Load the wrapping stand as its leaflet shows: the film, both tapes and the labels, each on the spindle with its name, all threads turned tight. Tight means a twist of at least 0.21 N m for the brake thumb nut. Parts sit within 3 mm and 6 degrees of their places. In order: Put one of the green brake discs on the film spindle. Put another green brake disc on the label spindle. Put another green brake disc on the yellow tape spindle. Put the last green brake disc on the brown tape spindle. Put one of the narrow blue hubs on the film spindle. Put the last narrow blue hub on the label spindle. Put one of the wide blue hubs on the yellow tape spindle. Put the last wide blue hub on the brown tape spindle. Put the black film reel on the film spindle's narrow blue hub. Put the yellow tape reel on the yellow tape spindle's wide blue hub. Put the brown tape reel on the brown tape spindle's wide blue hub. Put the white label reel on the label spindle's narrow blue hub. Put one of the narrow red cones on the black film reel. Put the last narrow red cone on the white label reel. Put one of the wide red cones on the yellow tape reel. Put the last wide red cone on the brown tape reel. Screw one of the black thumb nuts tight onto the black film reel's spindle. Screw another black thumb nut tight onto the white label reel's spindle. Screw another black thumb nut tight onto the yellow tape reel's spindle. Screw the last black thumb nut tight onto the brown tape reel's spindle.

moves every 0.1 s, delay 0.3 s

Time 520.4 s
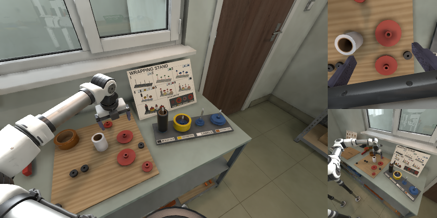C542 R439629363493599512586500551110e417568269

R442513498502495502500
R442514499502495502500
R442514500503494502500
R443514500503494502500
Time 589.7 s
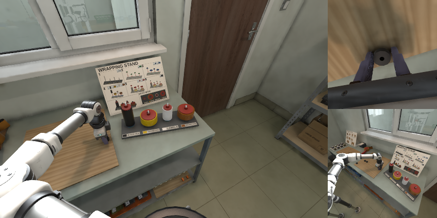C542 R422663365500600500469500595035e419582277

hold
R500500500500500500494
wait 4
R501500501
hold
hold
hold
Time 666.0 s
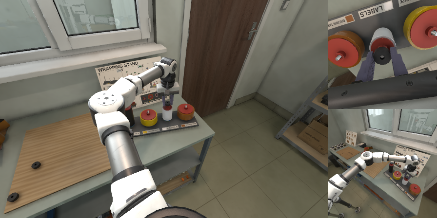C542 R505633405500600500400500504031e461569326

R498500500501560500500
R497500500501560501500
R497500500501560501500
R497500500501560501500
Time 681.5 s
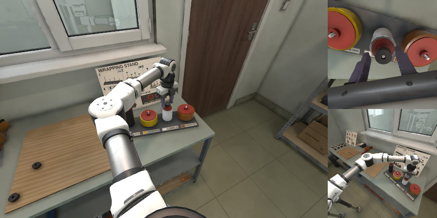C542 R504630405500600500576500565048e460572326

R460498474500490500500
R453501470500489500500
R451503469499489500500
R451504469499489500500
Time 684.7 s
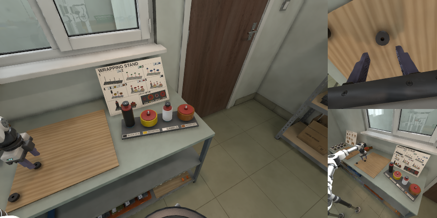C542 R355652329501600500469500595052e415583262

R500499501500500500500
hold
hold
hold
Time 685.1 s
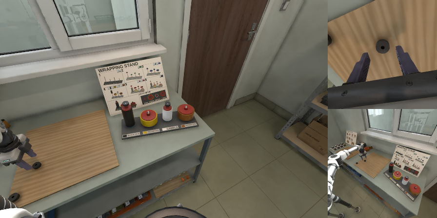C542 R353653328500600500468500595052e415584264

R500509500
R500518500
R500522500
R500518501
R500516501
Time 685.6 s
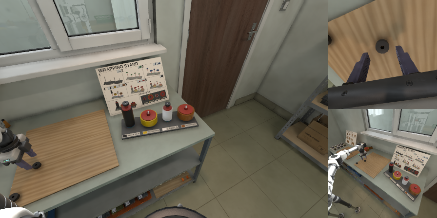C542 R353655329500600500468500595052e415585264

R500514500
R500510499
hold
hold
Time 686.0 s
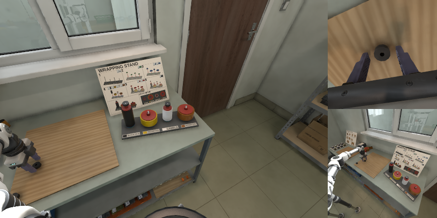C542 R353662329500600500468500595052e416589266

R500500500500500500494
hold
hold
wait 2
R500500500500500500494
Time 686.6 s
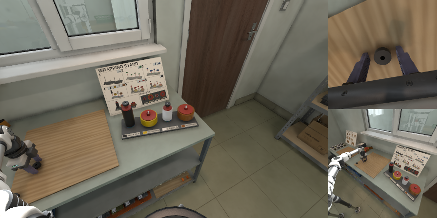C542 R353664329500600500468500595052e416589266

hold
R500500500500500500494
hold
R500500500500500500494
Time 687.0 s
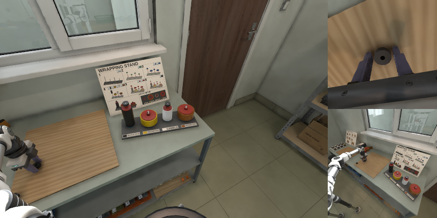C542 R353664329500600500468500595040e416589266

hold
R500500500500500500494
hold
R500500500500500500494
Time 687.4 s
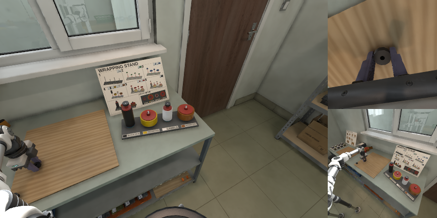C542 R353664329500600500468500595029e416589266

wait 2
R501490500
R503482500500499500500
R512481501500495500500
R524488503500490500500
R537491506500486500500
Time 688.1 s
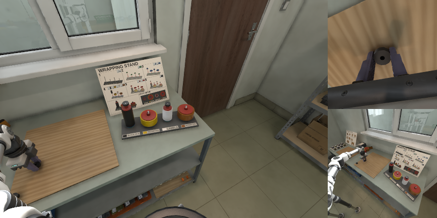C542 R354660329500600500468500595029e416587264

R545490507500483499500e497494473
R549488510500481499500e498494479
R550486512500481499500
R550486515500481499500
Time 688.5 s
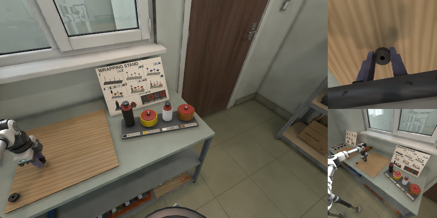C542 R367656331499600500452500588029e414584255

R550486516500480499500
R549486518500480499500
R549486519500480499500
R548486520500480499500
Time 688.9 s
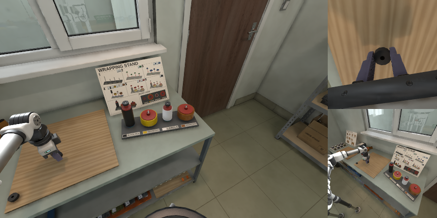C542 R386650336499600500430499572029e414580251

R547486521500480499500
R547487522500481499500
R546487523500481499500
R546487524500481499500
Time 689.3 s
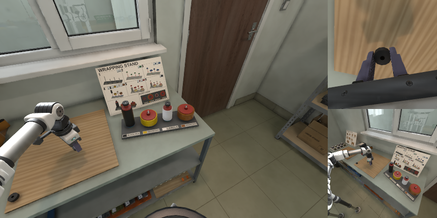C542 R405644344499600500413499550029e414576254

R546487525500480499500
R545488526500480499500
R544488527500480499500e508496532
R543488528500481499500e510498535
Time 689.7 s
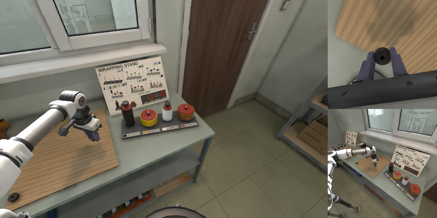C542 R424639354500600500403500525029e415573264

R543489529500481500500
R543490530500480500500
R543491530500480500500
R542491532500481499500
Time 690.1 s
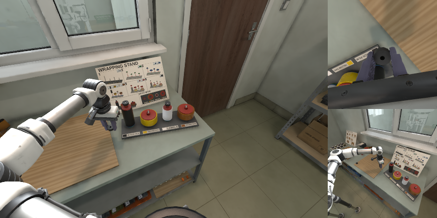C542 R441634365500600500400500498029e419571277

R540492533500481499500
R539494535500480500500
R538496536500480500500
R537498538500481500500
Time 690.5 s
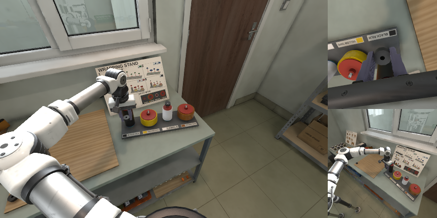C542 R458631378500600500404500471029e427568293

R534500537500482500500
R528501532501485500500
R520502524501488500500
R510501513
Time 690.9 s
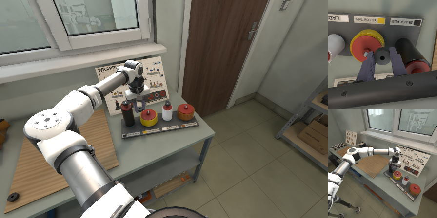C542 R472630393500600499415499447029e439568309

hold
hold
hold
R499507500
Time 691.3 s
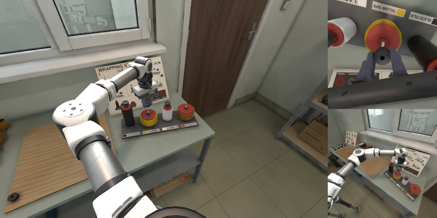C542 R477630399500600500422500438029e445568315

R499514499
R499519499
R500517500
R500515500
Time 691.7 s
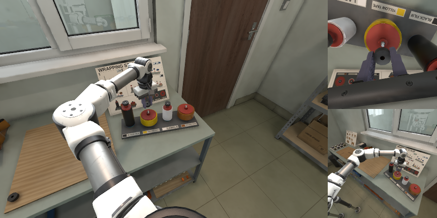C542 R477633399500600500421500438029e445570315

R500512500
R500511500500499499500
R500509500500503500500
R499508500500522500500
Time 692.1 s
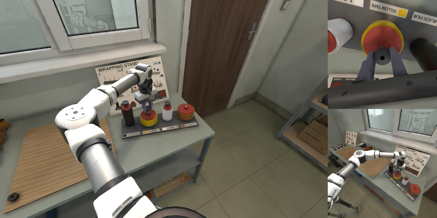C542 R477639399500600500421500438029e444573315

R499505501501543501500
R498501501502555501500
R498501501502558500500
R498501501501558500500
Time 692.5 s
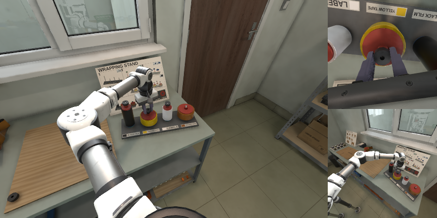C542 R477641399500600499407500462029e444574315

R498501501501558501500
R499501501501558501500
R499501501502558501500
R498501501502558501500
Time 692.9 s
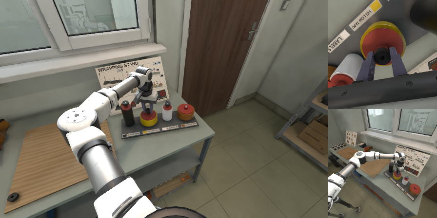C542 R477641399500600499408501539029e444575315

R498501501502559501500
R498501501501559501500
R499501501501558501500
R499501501502558501500
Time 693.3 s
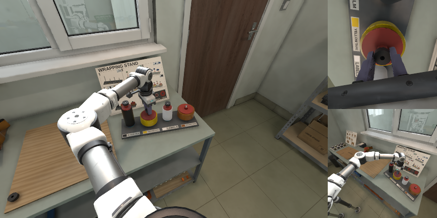C542 R477641399500600499464501593029e444576315

R498501501502558500500
R498501501502559500500
R498501501502558501500
R499501501502558501500
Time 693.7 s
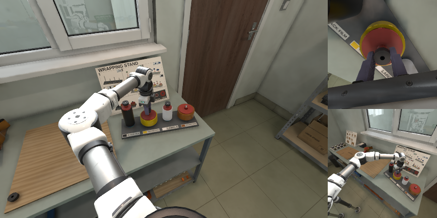C542 R477641399500600499542501591029e444576315

R499501501502558500500
R498501501501559500500
R498501501501555500500
R498501501501536500500
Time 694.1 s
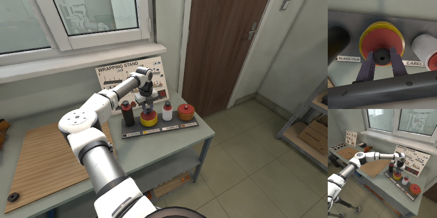C542 R477641399500600499594500533029e444577315

R498501501501515500500
R498501501501503500500
hold
hold
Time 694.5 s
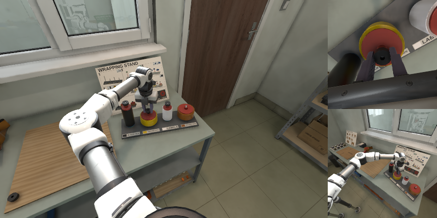C542 R477642399500600499598500482029e444577315

R498501501501500500512
hold
hold
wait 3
R500499500500488500500
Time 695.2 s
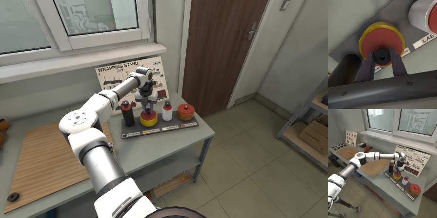C542 R477642399500600499598500481040e444577315

R500500500500466500500
R500500500499448500500
R500500499499441499500
R500500500499441499500e499504499
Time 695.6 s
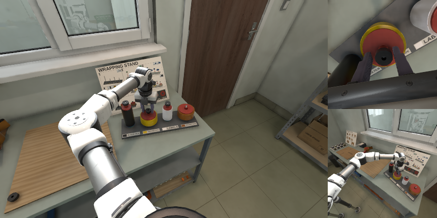C542 R477642399500600500600500492041e444577315

R500500500500441500500
R501500500499440500500
R500500500499440500500
R500499500499440499500
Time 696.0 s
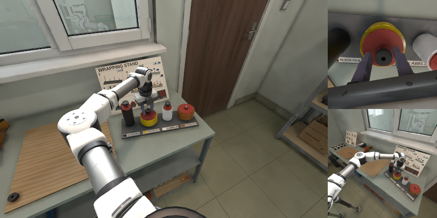C542 R477642399500600500575500566041e444578315

R500499500500441499500
R500500500500441499500
R500500500499441500500
R500500500499440499500
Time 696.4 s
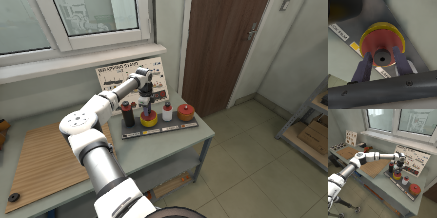C542 R477642399500600500503500600041e444577315

R500500500499440499500
R500500500499440500500
R500500500499441500500
R501500500500441500500
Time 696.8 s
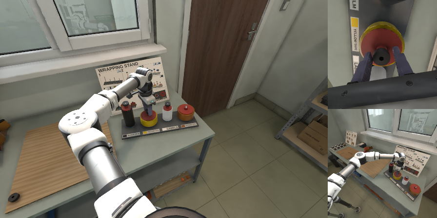C542 R477642399500600500429500570041e444577315

R500500500500441499500
R500499500499440499500
R499500500499440499500
R500500500499440500500
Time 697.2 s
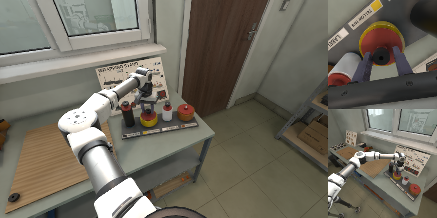C542 R477642399500600500400500496041e444576315

R500500500499441500500e501500501
R501500500499441500500
R500500500499441499500
R500499500499440499500
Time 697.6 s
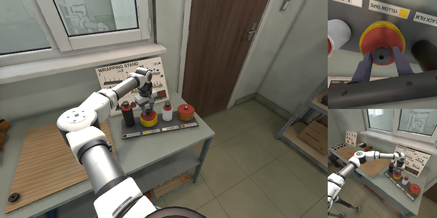C542 R477642399500600500436500423041e444574315

R500500500499440500500
R500500500499440500500
R500500500500441500500
R500500500500453500500
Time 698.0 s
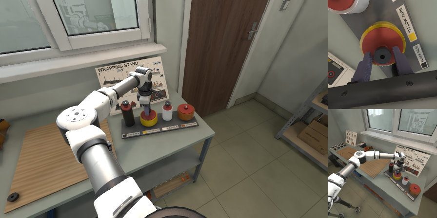C542 R477641399501600500512500401041e445573315

R501500500500475500500
hold
hold
R499500500500500499494
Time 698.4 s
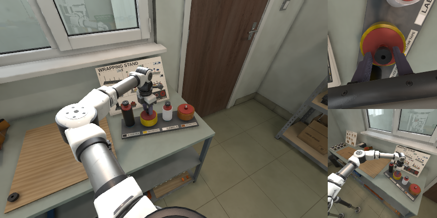C542 R477641399500600500574500433041e445571315

hold
hold
hold
R500500500500500501494
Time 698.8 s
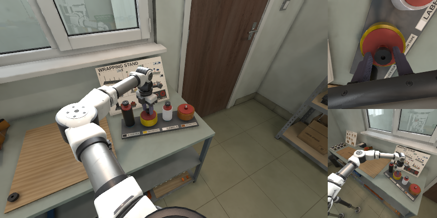C542 R477641399500600500576500435041e444571315

hold
R499500501500500500494
hold
R499500501500500500494
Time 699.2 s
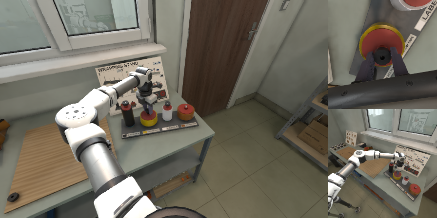C542 R477642399500600500576500435031e445571315

hold
R499500501500512500500
R499500501501534501500
R499500501501552501500
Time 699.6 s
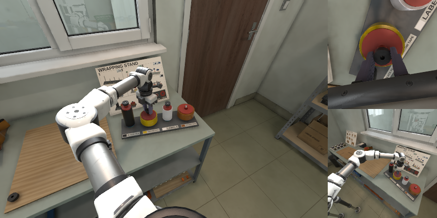C542 R477642399500600500576500435030e445571315

R499500501501559501500
R498500501501560501500
R498500501501560501500
R498500501502560501500
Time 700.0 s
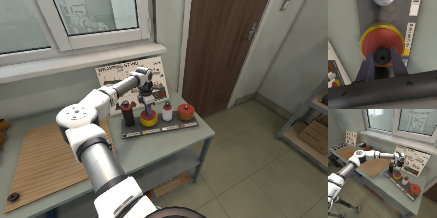C542 R477642399500600499526499404030e445572315

R499500501502560500500
R499500501502560500500
R499500501502560501500
R498500501502560500500
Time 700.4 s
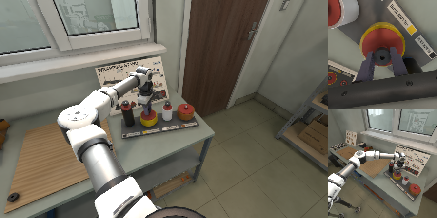C542 R477642399500600499447499415030e445573315

R498500501502560500500
R498500501502560500500
R498500501502560500500
R498500501501560500500
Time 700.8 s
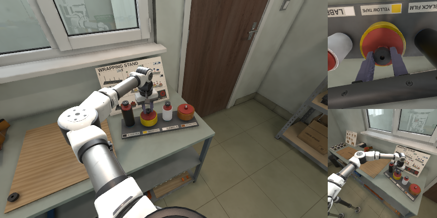C542 R477642399500600499402500481030e444574315

R498500501501560501500
R498500501501560501500
R498500501501560501500
R498500501501560501500
